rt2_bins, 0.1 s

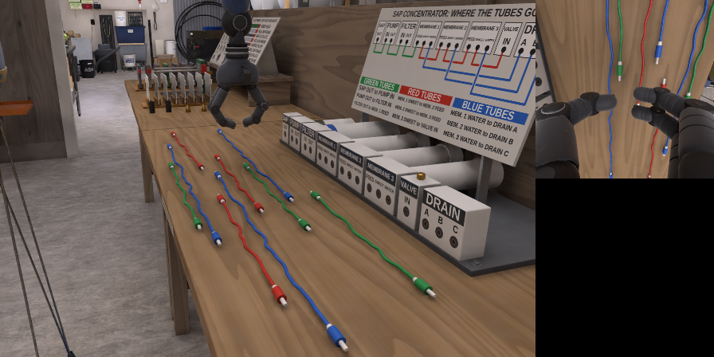R 692 -199 114, -1 -1 -100, -96 28 1, 22, tips 0 -23 159, 15 21 160, -15 21 160. Base. Camera 63 -1278 391, 53 79 -32, 83 -56 0

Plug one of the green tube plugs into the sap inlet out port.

0 129 124 118 129 128 143 218 128 128 128 128 128 128 128 128 128 128 128 128
